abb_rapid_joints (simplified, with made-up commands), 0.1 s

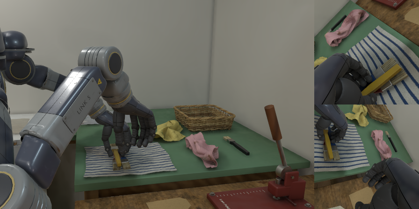R joints 63 67 -61 121 81 -89 4, 400 -174 132, 0 0 -100, 71 70 0, 40, tips 15 20 124, 21 75 126, 4 74 125, -13 75 122, -27 77 109. L joints 27 66 -90 123 33 -98 80, 395 36 30, 0 0 -100, -99 11 0, 22, tips 15 -27 125, 21 -64 125, 4 -64 126, -12 -64 121, -28 -64 109. Torso joints 465. Base. Camera 290 -861 385, 25 95 -21, 97 -25 2
T_ROB_R: MoveAbsJ [63.4,67.4,-60.6,121.2,80.5,-88.9,3.9], v10, fine, tool0;
T_ROB_R: g_MoveTo 39.7;
T_ROB_R: Set_thumb [14.7,19.8,124.2];
T_ROB_R: Set_index [21.1,74.6,125.6];
T_ROB_R: Set_middle [3.9,74.3,125.3];
T_ROB_R: Set_ring [-12.9,75.3,121.6];
T_ROB_R: Set_little [-27.4,77.0,109.2];
T_ROB_L: MoveAbsJ [27.3,66.4,-89.8,122.5,32.5,-97.9,79.7], v10, fine, tool0;
T_ROB_L: g_MoveTo 22.2;
T_ROB_L: Set_thumb [15.3,-27.1,124.5];
T_ROB_L: Set_index [20.9,-64.3,125.2];
T_ROB_L: Set_middle [4.1,-64.3,125.8];
T_ROB_L: Set_ring [-12.1,-64.5,121.4];
T_ROB_L: Set_little [-27.8,-64.3,109.4];
Set_torso [465.2];
Set_base [0.0,0.0,0.0];

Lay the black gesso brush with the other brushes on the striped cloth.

T_ROB_R: g_MoveTo 39.9;
T_ROB_R: Set_thumb [14.8,19.6,124.2];
T_ROB_R: Set_index [21.1,74.7,125.6];
T_ROB_R: Set_middle [3.9,74.4,125.3];
T_ROB_R: Set_ring [-12.8,75.3,121.6];
T_ROB_R: Set_little [-27.3,77.4,109.2];
T_ROB_L: g_MoveTo 20.9;
T_ROB_L: Set_thumb [15.3,-28.3,124.5];
T_ROB_L: Set_index [20.9,-64.0,125.2];
T_ROB_L: Set_middle [4.1,-64.9,125.8];
T_ROB_L: Set_ring [-12.1,-64.6,121.4];
T_ROB_L: Set_little [-27.7,-67.7,109.3];
Set_base [-0.1,0.0,0.0];
